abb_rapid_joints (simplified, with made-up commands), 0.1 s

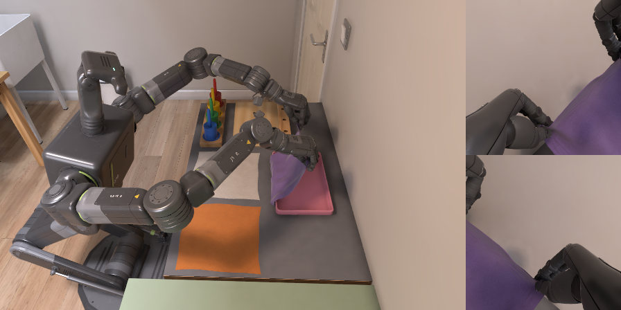R joints 118 11 -88 66 60 -59 51, 735 24 198, 32 8 -95, 92 22 33, 0, tips 16 45 124, 22 53 127, 5 50 126, -12 46 122, -28 49 109. L joints 126 43 -101 83 71 -50 42, 720 218 197, 32 -4 -95, -93 14 -33, 0, tips 14 -43 125, 25 -49 125, 7 -50 125, -10 -43 56, -22 -42 51. Torso joints 135. Base. Camera 633 -726 891, -12 73 -67, 99 14 -4
T_ROB_R: MoveAbsJ [117.8,11.0,-88.4,66.0,60.1,-58.9,51.1], v10, fine, tool0;
T_ROB_R: g_MoveTo 0.0;
T_ROB_R: Set_thumb [16.0,45.3,124.2];
T_ROB_R: Set_index [22.2,53.4,126.5];
T_ROB_R: Set_middle [4.6,50.1,126.3];
T_ROB_R: Set_ring [-12.2,46.3,122.0];
T_ROB_R: Set_little [-27.9,49.3,109.4];
T_ROB_L: MoveAbsJ [126.5,42.7,-101.4,83.3,71.0,-49.9,42.4], v10, fine, tool0;
T_ROB_L: g_MoveTo 0.0;
T_ROB_L: Set_thumb [14.3,-43.2,124.8];
T_ROB_L: Set_index [25.2,-48.9,125.3];
T_ROB_L: Set_middle [6.6,-50.1,125.1];
T_ROB_L: Set_ring [-10.1,-43.4,55.6];
T_ROB_L: Set_little [-21.7,-41.6,50.8];
Set_torso [135.3];
Set_base [0.0,0.0,0.0];

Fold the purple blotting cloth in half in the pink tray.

T_ROB_R: MoveAbsJ [116.0,9.9,-89.0,63.0,56.4,-55.3,51.9], v150, fine, tool0;
T_ROB_R: Set_thumb [19.2,76.8,106.9];
T_ROB_R: Set_index [19.0,31.8,116.6];
T_ROB_R: Set_middle [5.4,38.2,119.8];
T_ROB_R: Set_ring [-12.2,46.4,122.0];
T_ROB_R: Set_little [-27.8,49.3,109.4];
T_ROB_L: MoveAbsJ [123.8,42.2,-101.0,80.8,68.1,-45.4,42.8], v150, fine, tool0;
T_ROB_L: Set_thumb [19.3,-76.7,107.9];
T_ROB_L: Set_index [18.1,-33.0,118.2];
T_ROB_L: Set_middle [4.9,-34.6,115.6];
T_ROB_L: Set_ring [-10.0,-43.1,55.6];
T_ROB_L: Set_little [-21.0,-40.8,51.6];
Set_base [0.1,0.0,0.0];
